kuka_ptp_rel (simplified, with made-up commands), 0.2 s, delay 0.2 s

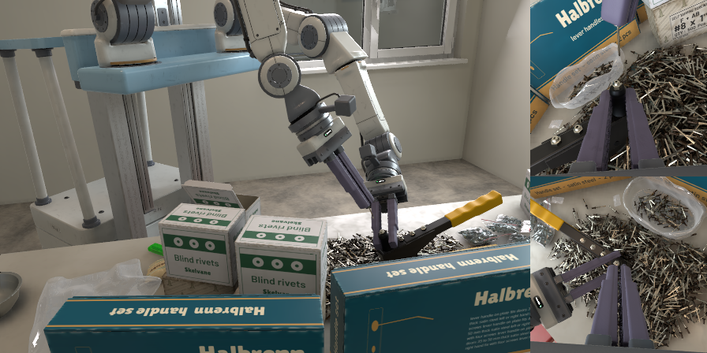R joints 2 56 107 142 19 54, 822 -159 867, 54 18 -82, -18 -93 -32, 2. L joints -13 95 56 112 53 10, 854 -134 784, 37 -84 -39, -92 -26 -31, 14. Torso joints 779. Camera 1057 -725 1144, -57 74 -36, 80 60 -5

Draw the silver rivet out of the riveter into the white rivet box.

R: PTP_REL {A1 1.26, A2 -1.76, A3 4.47, A4 -3.65, A5 0.73, A6 8.93}
R: GRIP(0.0)
L: PTP_REL {A1 0.00, A2 -0.44, A3 0.60, A4 0.12, A5 0.07, A6 -0.20}
L: GRIP(0.0)
